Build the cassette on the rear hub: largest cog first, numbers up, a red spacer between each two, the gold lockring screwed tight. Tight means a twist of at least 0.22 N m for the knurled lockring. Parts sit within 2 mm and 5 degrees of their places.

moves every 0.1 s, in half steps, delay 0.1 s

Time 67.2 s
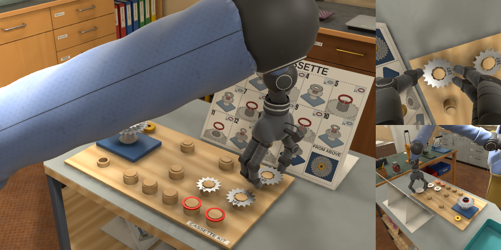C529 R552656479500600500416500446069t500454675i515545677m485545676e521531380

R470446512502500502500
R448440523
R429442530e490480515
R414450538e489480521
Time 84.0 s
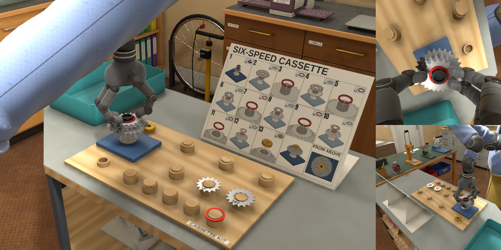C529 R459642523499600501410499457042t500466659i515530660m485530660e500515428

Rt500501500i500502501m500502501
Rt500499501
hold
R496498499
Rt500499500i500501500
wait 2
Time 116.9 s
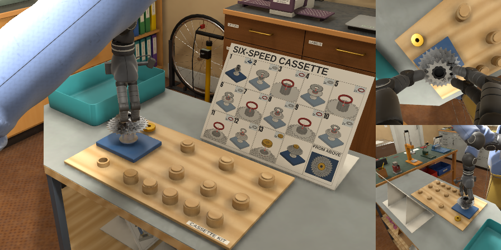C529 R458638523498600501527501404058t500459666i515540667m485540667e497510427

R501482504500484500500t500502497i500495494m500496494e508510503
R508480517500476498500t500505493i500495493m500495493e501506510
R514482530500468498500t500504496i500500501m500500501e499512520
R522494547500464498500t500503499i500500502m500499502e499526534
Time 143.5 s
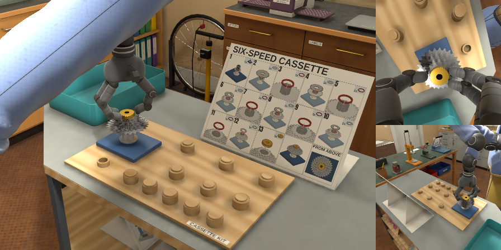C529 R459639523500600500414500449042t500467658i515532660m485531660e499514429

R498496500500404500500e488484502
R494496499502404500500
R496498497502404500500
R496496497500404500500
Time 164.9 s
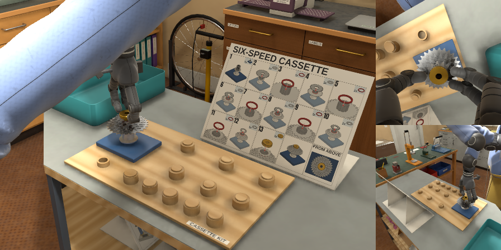C529 R459639523500600500457500591047t500464658i515534660m485534660e502518429

R498472498
R498450498
R496430499
R496414499
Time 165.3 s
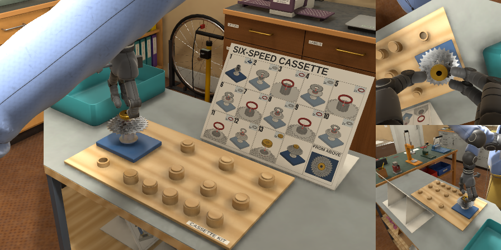C529 R459634523500600500458500591046t500465658i515534660m485534660e501515427

R498410500e486470482
R498420500e488474486
R498436500e487478492
R498454500
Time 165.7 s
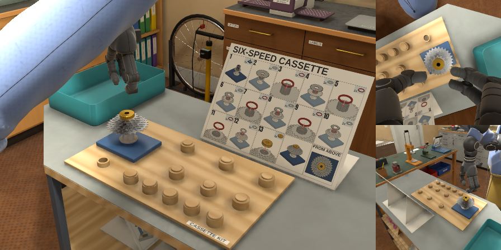C529 R458616523500600500457499590046t500465658i515534660m485534660e498508422

R498470500
R496484497
hold
hold
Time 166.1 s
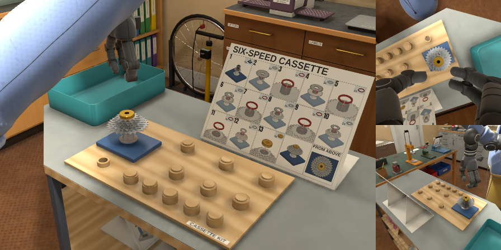C529 R458609523500600500457500590046t500465658i515534660m485534660e496505421

hold
hold
hold
hold
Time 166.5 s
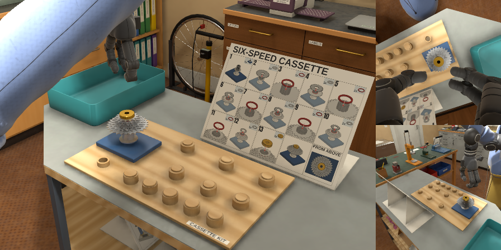C529 R458609523500600500457500590046t500465658i515534660m485534660e496505421

R496498497
hold
hold
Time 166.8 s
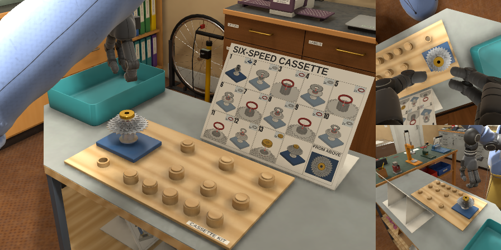C529 R458609523500600500457500591046t500465658i515534660m485534660e496505421

hold
hold
hold
hold
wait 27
done
